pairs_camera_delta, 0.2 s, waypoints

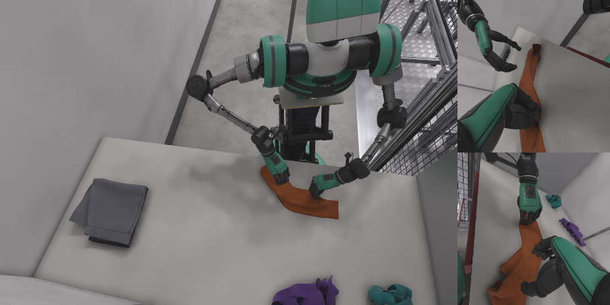R 217 88 1125, 9 49 87, 62 65 -43, 62, tips 15 8 124, 21 85 125, 4 85 125, -12 86 122, -28 88 109. L 386 177 1122, -4 74 67, 98 17 -13, 0, tips 13 -41 125, 22 -52 126, 1 -52 126, -13 -47 122, -27 -49 109. Base. Camera 1950, -8 -49 -87

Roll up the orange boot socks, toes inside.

R: position x=+0 y=+0 z=+0 grip=-1 thumb thumb_x=+0 thumb_y=+0 thumb_z=+0 index index_x=+0 index_y=+1 index_z=+0 ring ring_x=+0 ring_y=+0 ring_z=+0 little little_x=+1 little_y=-1 little_z=+0 | L: position x=+2 y=-1 z=-6 thumb thumb_x=+7 thumb_y=-38 thumb_z=-20 index index_x=-3 index_y=+22 index_z=-10 middle middle_x=+4 middle_y=+14 middle_z=-7 ring ring_x=+0 ring_y=+0 ring_z=+0 little little_x=+0 little_y=+0 little_z=+0 | base forward=+0 left=+0 turn_left=+0.0
